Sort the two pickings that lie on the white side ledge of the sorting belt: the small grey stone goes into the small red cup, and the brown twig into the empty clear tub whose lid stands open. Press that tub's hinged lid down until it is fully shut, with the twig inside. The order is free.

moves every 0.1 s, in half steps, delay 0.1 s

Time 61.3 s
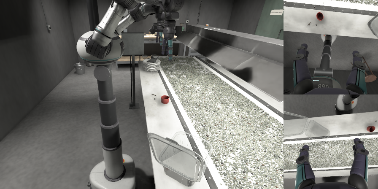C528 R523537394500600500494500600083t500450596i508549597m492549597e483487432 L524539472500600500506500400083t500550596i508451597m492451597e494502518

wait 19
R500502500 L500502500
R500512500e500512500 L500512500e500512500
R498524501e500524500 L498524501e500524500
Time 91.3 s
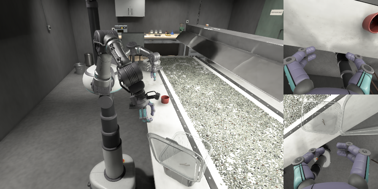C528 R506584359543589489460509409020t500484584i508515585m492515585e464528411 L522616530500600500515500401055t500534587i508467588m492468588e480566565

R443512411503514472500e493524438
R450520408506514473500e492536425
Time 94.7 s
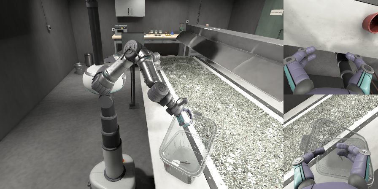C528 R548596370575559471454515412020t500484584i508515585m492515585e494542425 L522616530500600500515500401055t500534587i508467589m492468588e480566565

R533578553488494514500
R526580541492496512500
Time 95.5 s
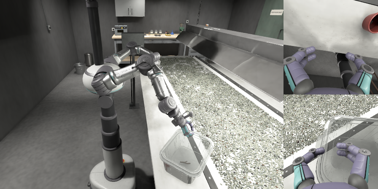C528 R557622384568566469458500409020t500484584i508515585m492515584e505561436 L522616530500600500515500401055t500534587i508467589m492468588e480566565

R500520500501500502500m500500501
hold
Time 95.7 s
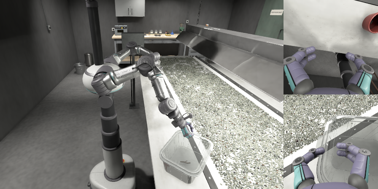C528 R557624384568567469458500409020t500484584i508515585m492515584e506562436 L522616530500600500515500401055t500534587i508467589m492468588e480566565

Rm500501503
Rm500501504
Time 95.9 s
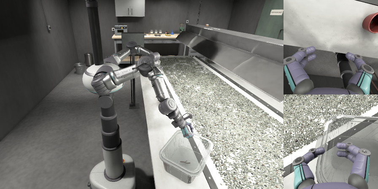C528 R557624384568567469459499409020t500484584i508515585m492515582e506562436 L522616530500600500515500401055t500534587i508467588m492468588e480566565

Rm500501505
R499508498t500498500i500503500m500504505
R499488498t500494501i500506501m500509506
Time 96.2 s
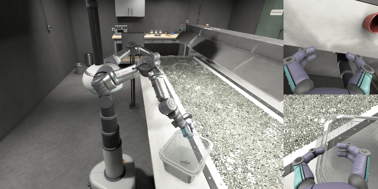C528 R557624384567567469459499409020t500484584i508515585m492515582e506562436 L522616530500600500515500401055t500534587i508467589m492468588e480566565

R497462499t500491501i500509500m500515505
R483434505t500489501i500510501m500517503e473450514
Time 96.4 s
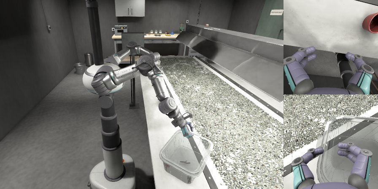C528 R557622384567567469459499409027t500481584i508519585m492519586e505561435 L522617530500600500515500401055t500534587i508467589m492468588e480566565

R463424516t500489502i500511502m500511501e462440527
R441432525t500488505i500512505m500509503e452434529
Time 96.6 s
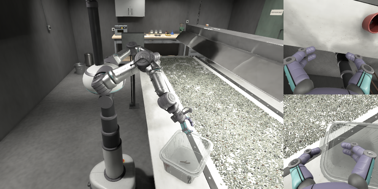C528 R555615385567567469459500409041t500474585i508524585m492529588e503556436 L522616530500600500515500401055t500534587i508467589m492468588e480566565

R426446529t500488508i500513508m500508506e440428521
R419454530t500488509i500512509m500510508e429428513
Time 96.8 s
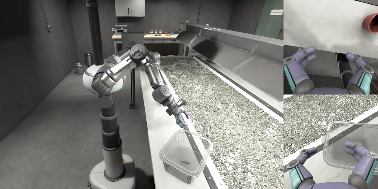C528 R550610387567567469458500409051t500469587i508530587m492532588e498549440 L522616530500600500515500401055t500534587i508467589m492468588e480566565

R424460530t500489507i500509507e429438511
R441468525t500489504i500509504m500509504e443458514
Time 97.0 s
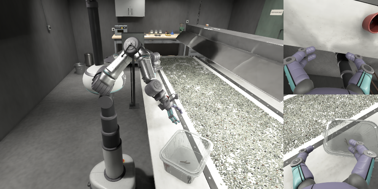C528 R539604391568567469458500409071t500459594i508541594m492541595e490541441 L522616530500600500515500401055t500534587i508467589m492468588e480566565

R460478517t500493501i500507501m500507501e461476515
R480490509e478488509
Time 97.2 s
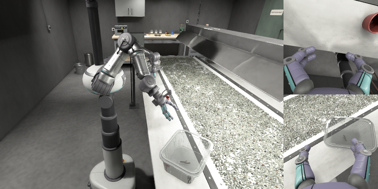C528 R534600394568567469458500409083t500451597i508546597m492546597e484536443 L522616530500600500515500401055t500534587i508467589m492468588e480566565

R493496503i500502500
hold
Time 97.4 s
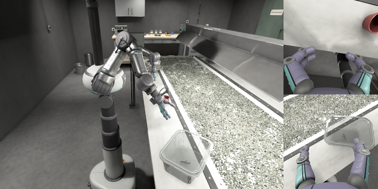C528 R532600395567567469459500409083t500450596i508549596m492549596e481535444 L522616530500600500515500401055t500534587i508467589m492468588e480566565

hold
hold
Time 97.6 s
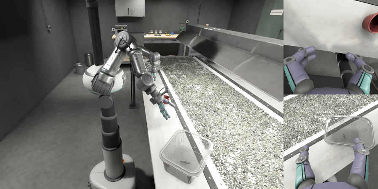C528 R532600395567567469458500409083t500450596i508550597m492549596e481535444 L522616530500600500515500401055t500534587i508467588m492468588e480566565

hold
hold
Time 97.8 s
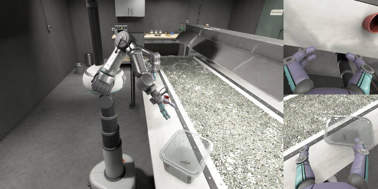C528 R532600395567567469458500409083t500450596i508550597m492549596e481535444 L522616530500600500515500401055t500534587i508467589m492468588e480566565

hold
hold
